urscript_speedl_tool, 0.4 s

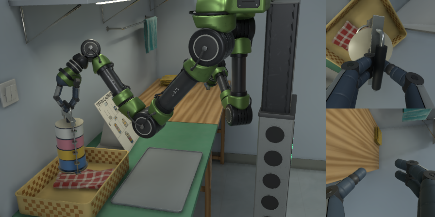R 225 513 1952, -17 23 96, -5 -97 22, 50, tips 0 -34 145, 12 33 147, -12 33 147. L -383 418 1230, -20 97 -13, -83 -24 -50, 0, tips 0 3 143, 12 -1 146, -12 -2 145. Base. Camera 787, -1 33 94, 100 4 0

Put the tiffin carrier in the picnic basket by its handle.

speedl(in_tool([0.000, 0.000, 0.000, 0.00, 0.00, 0.00]), a=5) # right
rq_move(153) # right
set_thumb([0.000, 0.000, 0.000]) # right
set_index([0.000, 0.000, 0.000]) # right
set_middle([0.000, 0.000, 0.000]) # right
speedl(in_tool([0.060, 0.173, 0.042, -0.01, 0.06, -0.28]), a=5) # left
rq_move(255) # left
set_thumb([0.000, 0.000, 0.000]) # left
set_index([0.000, 0.000, 0.000]) # left
set_middle([0.000, 0.000, 0.000]) # left
set_base([0.000, 0.000, 0.000])
